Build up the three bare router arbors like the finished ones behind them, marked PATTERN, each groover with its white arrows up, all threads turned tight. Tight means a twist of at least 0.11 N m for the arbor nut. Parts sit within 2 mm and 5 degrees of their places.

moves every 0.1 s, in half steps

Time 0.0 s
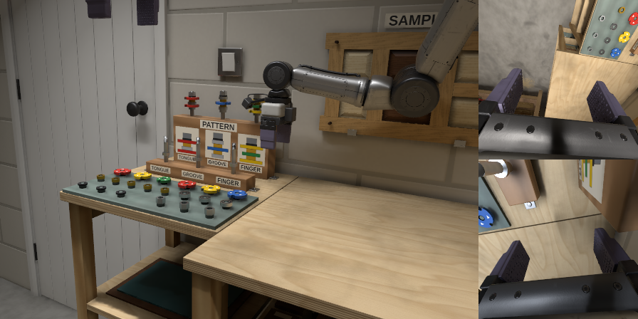C514 R529556510500600500547500588094e606515483 L457488415500600500547500588094e472434335

L500500500500500500467
R504500489 L508508489500502500500
R511500472 L522520472500504500500
R520502450 L535534449500508500500
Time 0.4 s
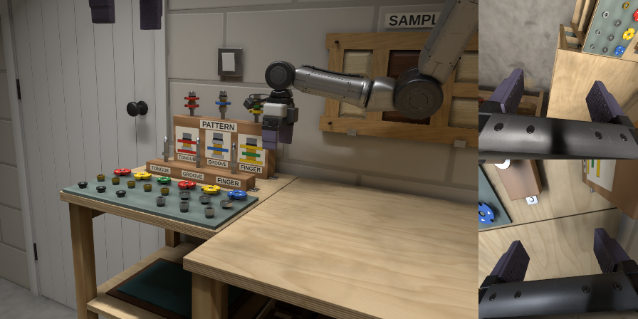C514 R530556507500600500547500588094e607516481 L459490412500600500548500588091e472435332

R528500435 L547544432500510500500
R530500425 L553550423500512500500
R531502422 L556552419499512498500
R530502425 L555550422499512498500e519516426
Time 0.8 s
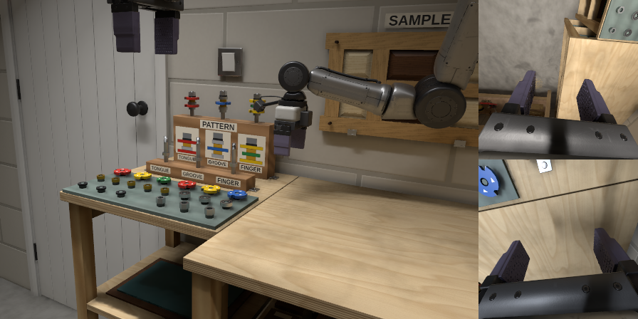C514 R537556490500600500547500588094e615520473 L472502394500600500556500583061e475440316

R531500427 L555552422500512500500e523516429
R529500423 L555552422500512500500e526516430
R530500425 L553552423500512500500e529518432
R530500425 L553552423500512500500e532516433
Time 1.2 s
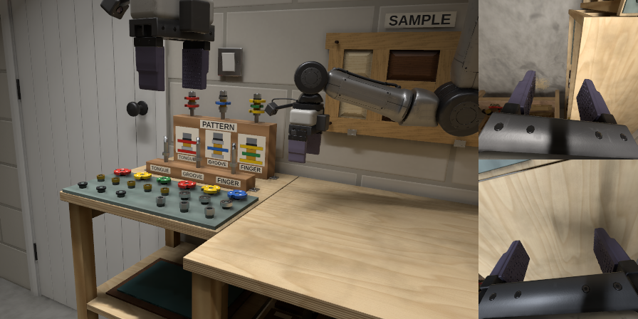C514 R544556473500600500547500588094e623523465 L484513377499600500564500577061e481444301

R530500425 L555552422499510498500
R529502423 L555552422499510498500
R530502425 L555550422500512500500
R530500425 L555550422500512500500
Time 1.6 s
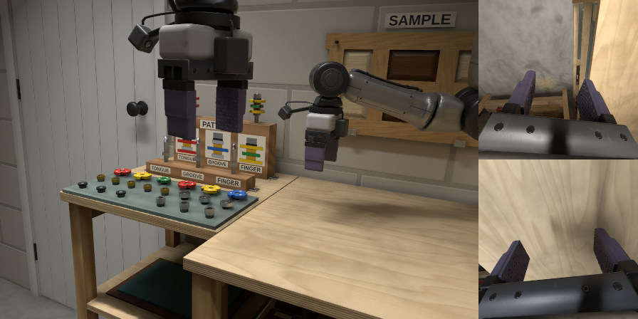C514 R550556457500600500547500588094e630524456 L496525360500600500570500571061e489447286

R532500424 L555552422500512500500
R529500428 L552550425500512500500
R528500430 L551548428500510500500
R523500442 L542540439500508500500
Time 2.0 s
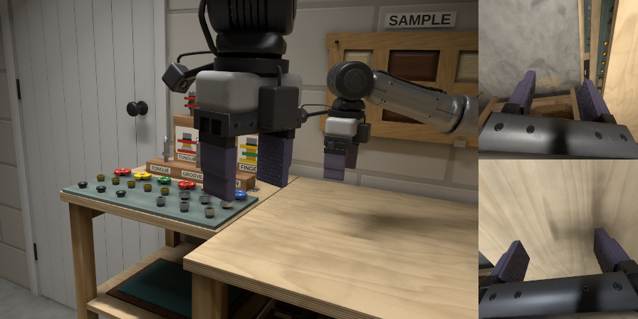C514 R556556443500600500547500588094e636524447 L506534346500600500575500566061e499449274

R518502455 L533530453499508498500
R509500473 L518516473
L508506489
hold
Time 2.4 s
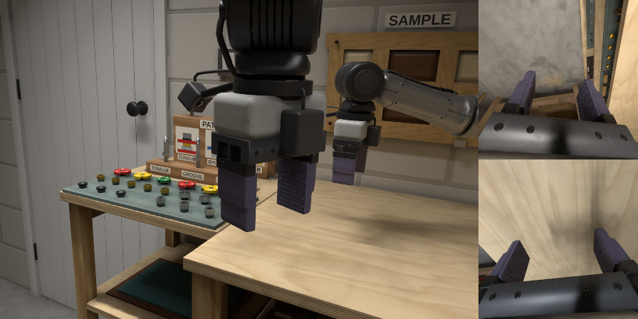C514 R558556436500600500547500588094e639524443 L511539339500600500577500563061e503449271

hold
hold
B501500498
B502500491
B504500483
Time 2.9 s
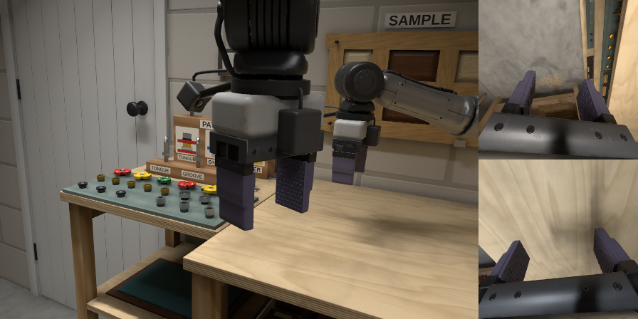C514 R559556437500600500548500588094e639524443 L510538340501600500578500563061e501449272

B506500474
B509500465
B511501457
B512501450
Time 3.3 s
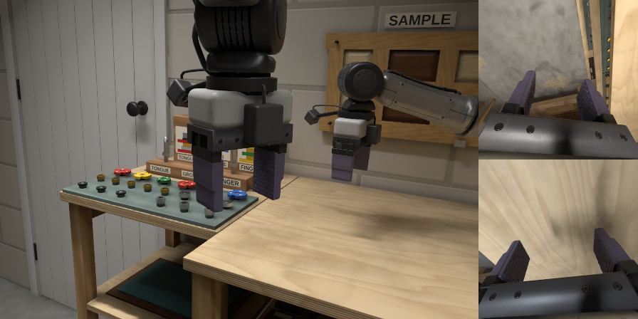C514 R561556443500600500556500583094e641524440 L503538352501600500584499554061e487449284

B514501444
B516503438
B518504432
L499500498 B519504427
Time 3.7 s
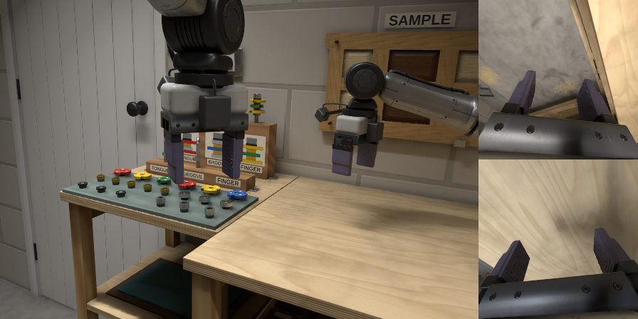C514 R565556451500600500569500573094e644524435 L493538370501600500591500541061e464449310

B520506424
B521508422
B521509419
B521511418
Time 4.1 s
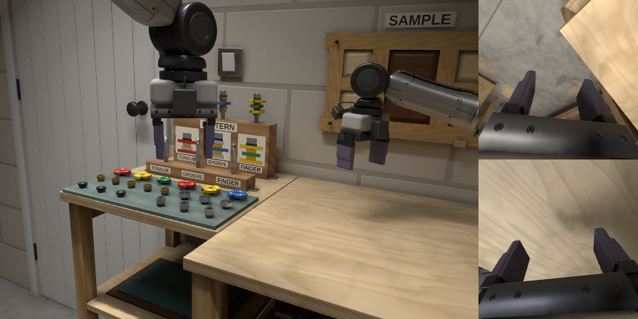C514 R572556460500600500584500555094e645524426 L483539398501600500598500518061e440449347

B520512418
B519513419
B517513421
B515514424
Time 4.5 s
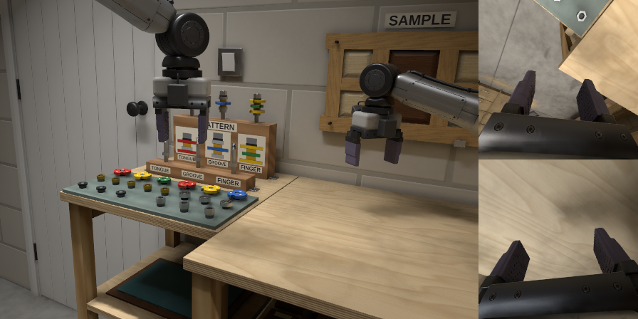C514 R580556467500600500596500530094e642524415 L478539431500600500600500490061e424449388

B513514428
B512513433
B511513437
B509512443
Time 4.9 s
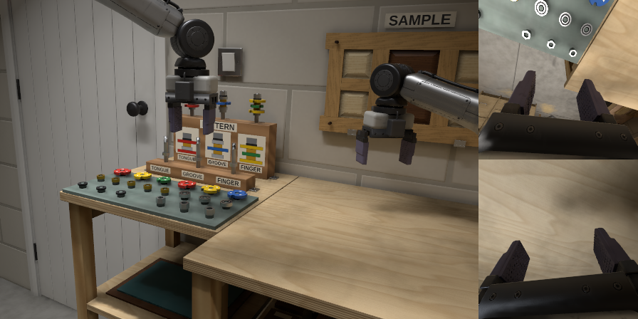C514 R586556468500600500599500511094e636524404 L479539452500600500596499472061e418449424

B507511450
B505509458
B504507466
B503505474
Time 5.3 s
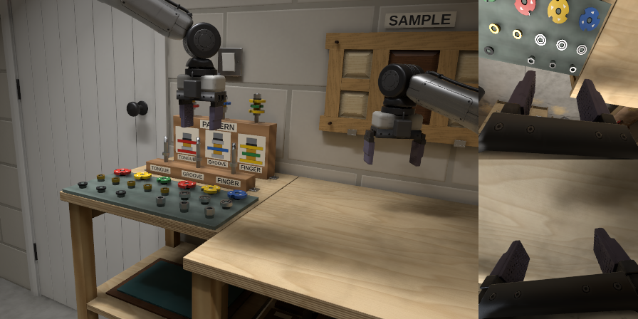C514 R591556467500600500600500496094e632524398 L483538468500600499591500458061e418449445

B502504482
B501502491
hold
hold
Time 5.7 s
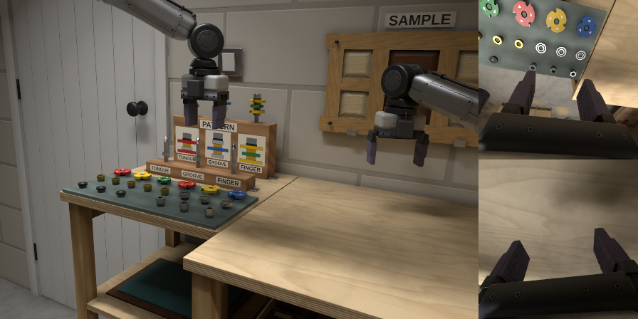C514 R592556467500600500600500492094e630524396 L484539471500600499589500454061e418449451

hold
hold
hold
hold
Le497510486
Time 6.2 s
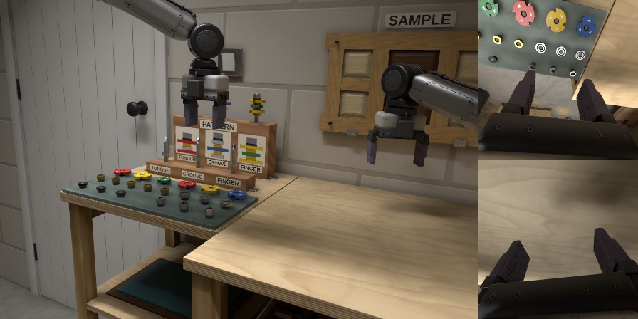C514 R592556467500600500600500493094e630524396 L484538471500600500589500454061e418449451

Le497518478
Le497516480
Le497514482
Le497516480
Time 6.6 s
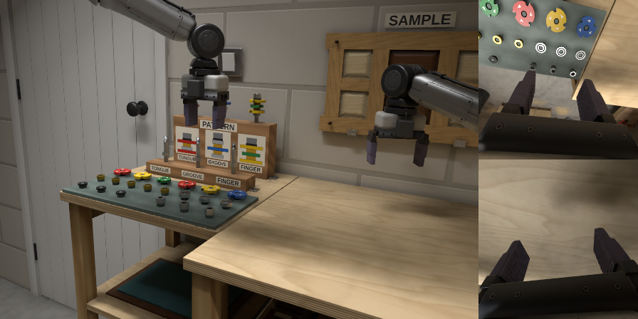C514 R592556467500600500600500493094e630524396 L484538471500600499589500455061e417452447

Le499516482
Le499514482
Le499514482
Le499516482
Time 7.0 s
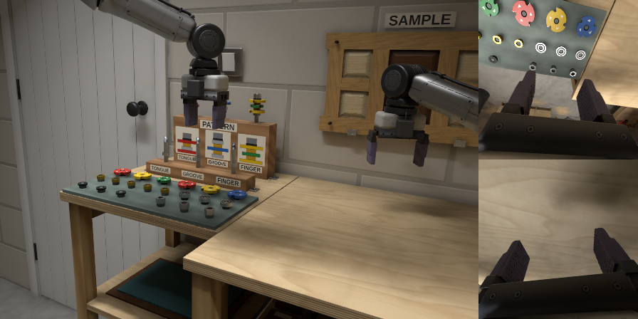C514 R592556467500600500600500493094e630524396 L484538471500600499589500455061e417455443

Le499516482
Le501518480
Le501518480
Le501518480
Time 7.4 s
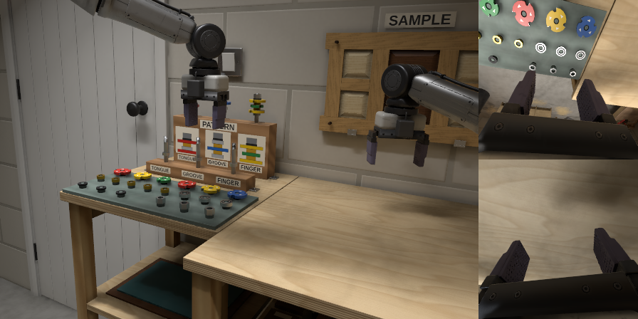C514 R592556467500600500600500493094e630524396 L484539471500600499589500455061e417459438

Le503520478
Le503522474
Le505524474
Le505524474
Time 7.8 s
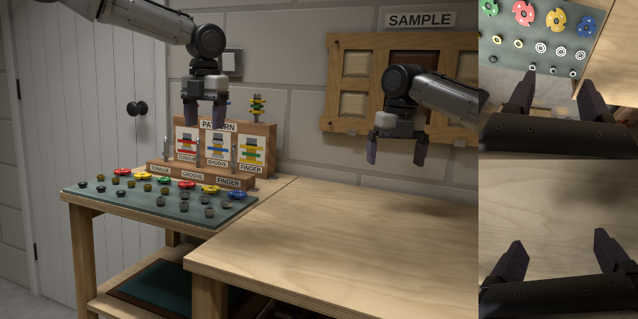C514 R592556467500600500600500493094e630524396 L484538471500600499589499455061e418464433

Le507528472
Le508532466
Le512536463
Le516540461
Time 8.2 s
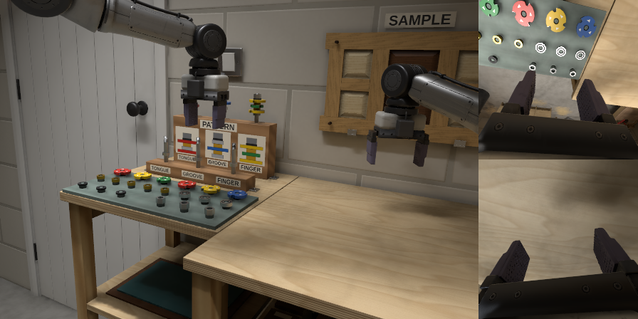C514 R592556467500600500600500493094e630524396 L484538471500600499589499455061e420470426

Le520544457
Le524546455
Le521534467
hold
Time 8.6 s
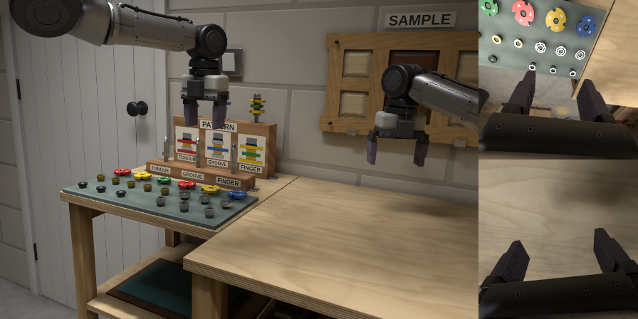C514 R592556467500600500600500493094e630524396 L484539471500600499589499455061e424479418

hold
hold
hold
L505510516
L507526532
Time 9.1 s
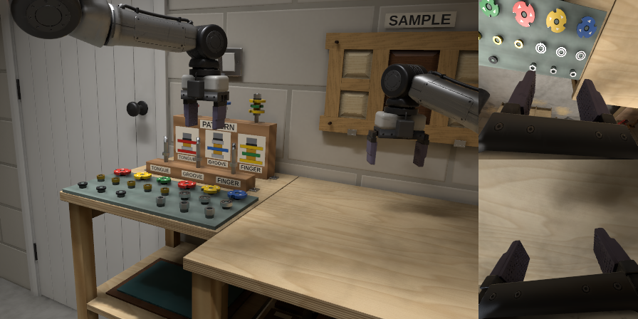C514 R592556467500600500600500493094e630524396 L484539472500600500589500455061e425481418

L510554538
L508578536
L508592534502502500500
L507594530
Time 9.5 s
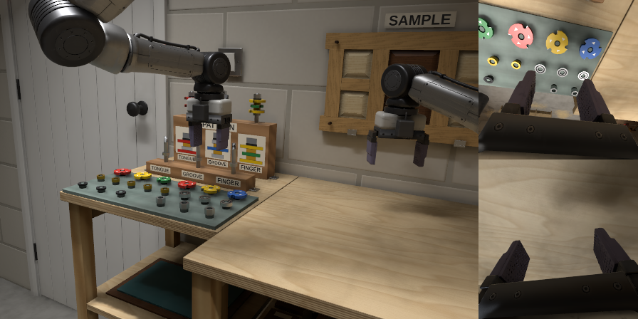C514 R592556467500600500600500493094e630524396 L486555480500600500589500454061e433492421

L507592524
L505584520
L503566512
L500546506
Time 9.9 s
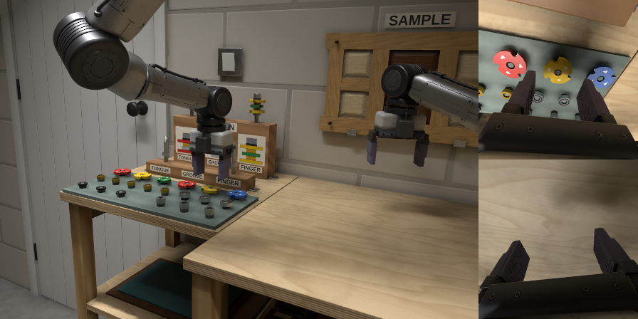C514 R592556467500600500600500493094e630524396 L487573485500600500589500454061e441500422

L500524502
L500506500
hold
hold
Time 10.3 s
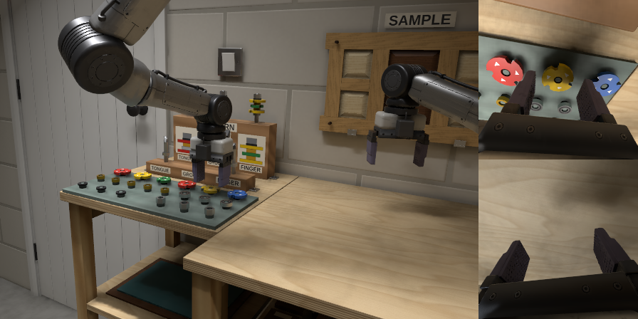C514 R592556467500600500600500493094e630524396 L487576485500600500589500454061e442502422

L500518500
L498534500500502502492
L500528500
L500512500500500500500
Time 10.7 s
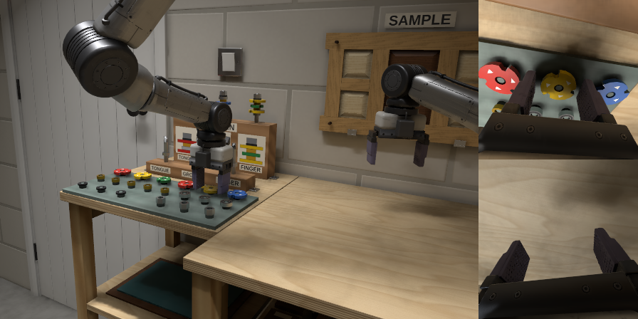C514 R592556467500600500600500493094e630524396 L487581485499600500588501453061e444503423

hold
hold
L500500500500500500486
L500500500
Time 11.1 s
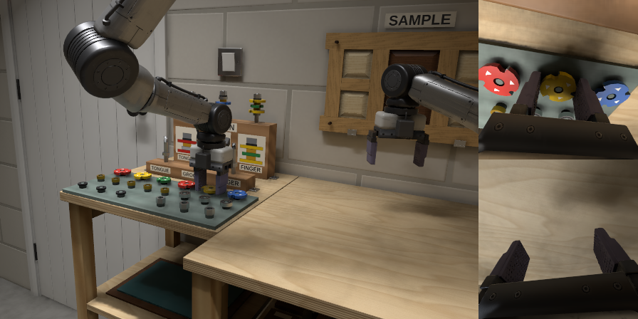C514 R592556467500600500600500493094e630524396 L487581485500600500588500453047e444503423

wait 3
L500500500500500500490
hold
hold
L500482500
L502460502
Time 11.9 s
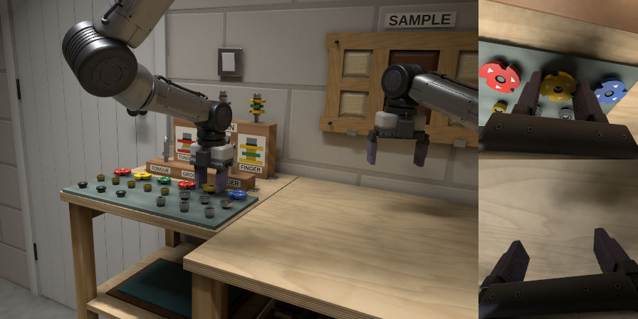C514 R592556467500600500600500493094e630524396 L487579485500600500588500453047e444503423

L502434506
L507416512
L511404522
L517402531
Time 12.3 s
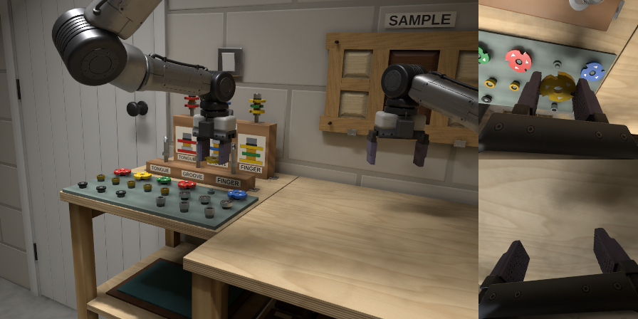C514 R592556467500600500600500493094e630524396 L489560488500600500588501453047e439498425

L526410547
L535422558
L541442566
L541464566
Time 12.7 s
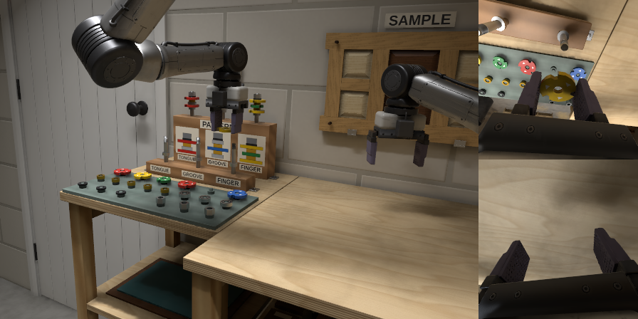C514 R592556467500600500600500493094e630524396 L497545501500600500588500453047e443500437

L533484555
L522496541
L511502522
hold
